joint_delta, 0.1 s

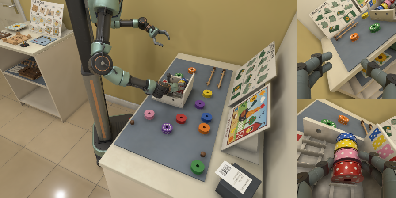R joints -26 37 88 119 -35 -41, 419 -324 60, 70 56 -45, 71 -53 45, 48, tips 0 -32 145, 12 31 146, -12 34 147. L joints -19 15 107 77 -48 -18, 451 137 145, 60 -71 -37, -76 -36 -54, 55, tips 0 37 145, 12 -35 146, -12 -36 147. Torso joints 907. Base. Camera 42 -1211 782, 16 74 -66, 98 -21 0

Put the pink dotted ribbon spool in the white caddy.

R500500500500500500486t500503500i500499500m500496500 L500500500500500500499t500500500i500500500m500500500
